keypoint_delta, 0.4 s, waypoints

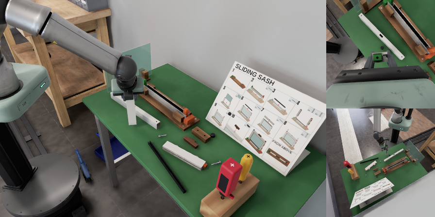R -131 584 782, -5 87 49, 99 0 11, 32. Base. Camera 742, 0 63 77, 100 0 0

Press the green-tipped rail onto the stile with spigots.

R493440625585499507519500483 B500500500
